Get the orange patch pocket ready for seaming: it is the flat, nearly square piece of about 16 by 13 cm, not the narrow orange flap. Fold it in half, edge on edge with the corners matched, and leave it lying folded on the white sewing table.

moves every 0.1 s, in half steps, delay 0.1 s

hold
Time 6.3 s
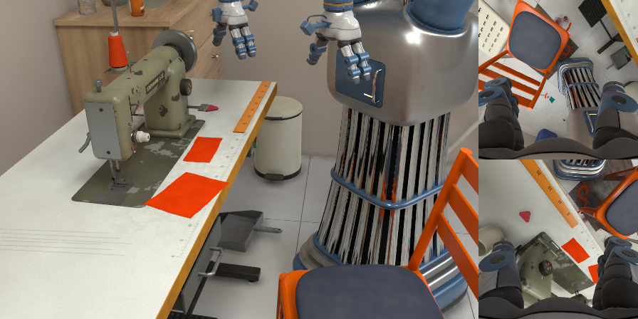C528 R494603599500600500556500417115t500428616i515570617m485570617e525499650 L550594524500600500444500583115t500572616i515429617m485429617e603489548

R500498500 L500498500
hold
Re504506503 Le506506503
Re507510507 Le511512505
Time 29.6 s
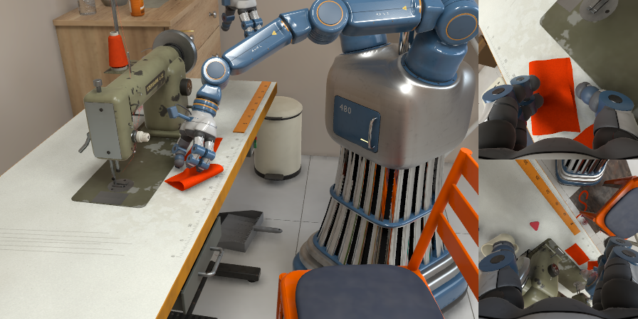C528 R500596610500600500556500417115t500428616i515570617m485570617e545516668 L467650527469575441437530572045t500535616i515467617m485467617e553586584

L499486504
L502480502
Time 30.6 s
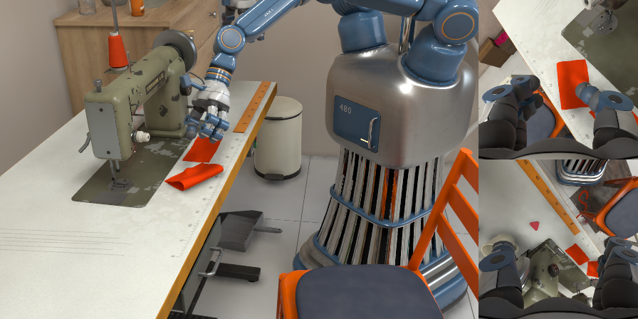C528 R500596610500600500556500417115t500428616i515570617m485570617e545516668 L480628524468575441437530572045t500535616i515467617m485467617e560555592

L559468486
L545476490
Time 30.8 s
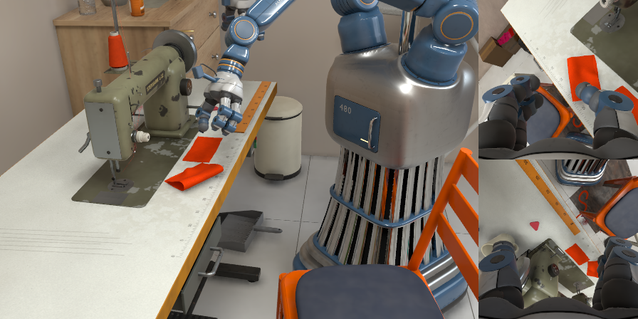C528 R500596610500600500556500417115t500428616i515570617m485570617e545516668 L487624522468575441437530572045t500535616i515467617m485467617e563548593

L528484494
L512494496
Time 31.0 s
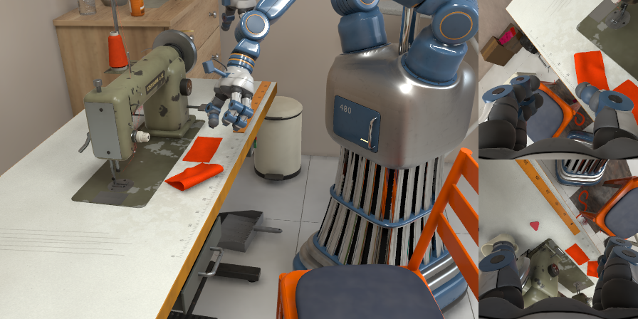C528 R500596610500600500556500417115t500428616i515570617m485570617e545516668 L491622521468575441437530572045t500535616i515467617m485467617e565545594

hold
hold
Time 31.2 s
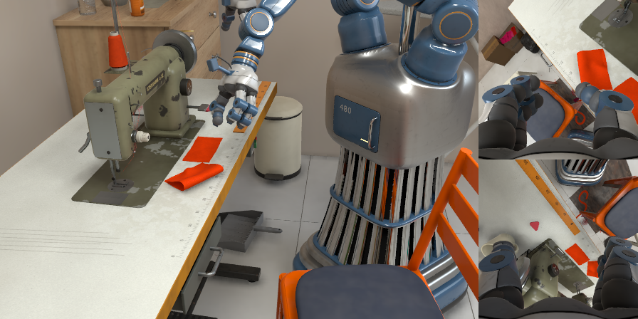C528 R500596610500600500556500417115t500428616i515570617m485570617e545516668 L492621521469575441437530572045t500535616i515467617m485467617e565545594

hold
hold
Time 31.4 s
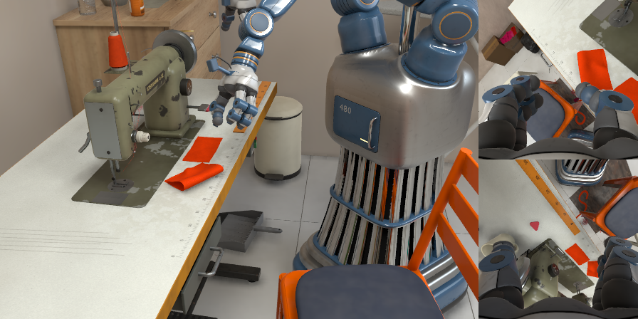C528 R500596610500600500556500417115t500428616i515570617m485570617e545516668 L492621521469575441437530572045t500535616i515467617m485467617e565545594

hold
hold
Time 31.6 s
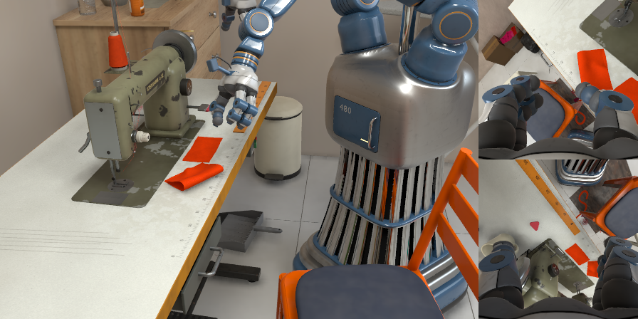C528 R500596610500600500556500417115t500428616i515570617m485570617e545516668 L492621521469575441437530572045t500535616i515467617m485467617e565545594

hold
hold
